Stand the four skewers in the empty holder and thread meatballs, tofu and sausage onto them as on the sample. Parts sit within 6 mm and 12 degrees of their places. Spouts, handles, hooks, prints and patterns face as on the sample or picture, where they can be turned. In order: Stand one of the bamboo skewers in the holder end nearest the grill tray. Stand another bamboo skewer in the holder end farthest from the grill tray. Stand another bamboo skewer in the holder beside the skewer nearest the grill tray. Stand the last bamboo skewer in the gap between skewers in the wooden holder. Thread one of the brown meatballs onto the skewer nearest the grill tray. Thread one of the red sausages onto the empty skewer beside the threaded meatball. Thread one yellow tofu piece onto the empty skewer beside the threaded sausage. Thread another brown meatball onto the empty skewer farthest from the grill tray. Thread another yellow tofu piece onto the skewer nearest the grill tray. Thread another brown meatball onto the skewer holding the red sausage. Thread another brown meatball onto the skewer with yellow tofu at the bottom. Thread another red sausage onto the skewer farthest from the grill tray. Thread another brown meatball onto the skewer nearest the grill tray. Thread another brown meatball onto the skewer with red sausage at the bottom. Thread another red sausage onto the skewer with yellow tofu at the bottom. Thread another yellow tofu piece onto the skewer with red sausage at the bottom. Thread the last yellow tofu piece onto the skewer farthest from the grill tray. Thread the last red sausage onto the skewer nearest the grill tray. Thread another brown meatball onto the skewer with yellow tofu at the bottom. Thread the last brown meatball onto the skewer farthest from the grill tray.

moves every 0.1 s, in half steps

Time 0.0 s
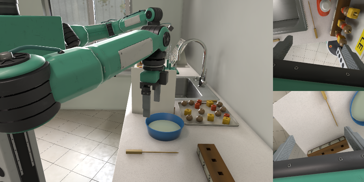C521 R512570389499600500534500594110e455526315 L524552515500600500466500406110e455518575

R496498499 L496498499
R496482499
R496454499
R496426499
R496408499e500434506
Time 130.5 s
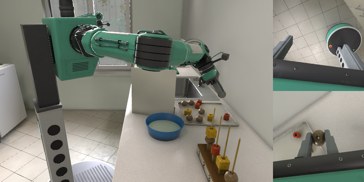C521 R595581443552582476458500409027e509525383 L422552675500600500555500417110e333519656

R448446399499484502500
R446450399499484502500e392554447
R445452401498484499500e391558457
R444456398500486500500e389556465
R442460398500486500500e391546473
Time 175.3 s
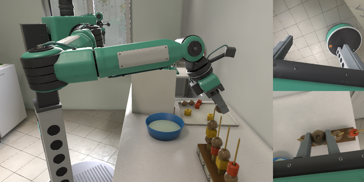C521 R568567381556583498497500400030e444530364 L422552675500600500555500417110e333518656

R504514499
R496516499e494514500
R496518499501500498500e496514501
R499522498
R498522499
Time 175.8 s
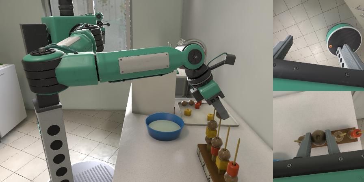C521 R568573381557582498497500400030e445532364 L422552675500600500555500417110e333518656

R498514499
hold
hold
hold
R496500499500500500510
hold
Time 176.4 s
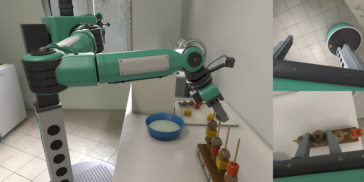C521 R568574381556582498497500400040e445532364 L422552675500600500555500417110e333518656

hold
hold
R501490498
R501474498
R501464498
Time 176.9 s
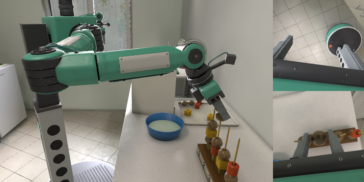C521 R568571380557582498497500400040e445531364 L422552675500600500555500417110e333518656

R500462500
R500468500
R498484499501500498500
R499496498
hold
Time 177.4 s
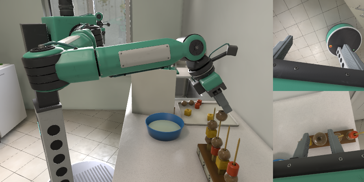C521 R568566380557582498497500400040e445530364 L422552675500600500555500417110e333518656

R498498499500500500472
hold
hold
hold
R498508499e502508501
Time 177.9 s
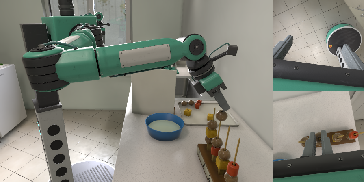C521 R568566381557582498497500400012e446530364 L422552675500600500555500417110e333518656

R499522498e498514501
R499536498
R497544497
R497554497
R499558498
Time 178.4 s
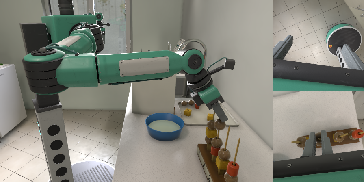C521 R568577380557582498497500400012e445532364 L422552675500600500555500417110e333517656

R499556498
R499542498e502510501
R499526498
R498512499
hold
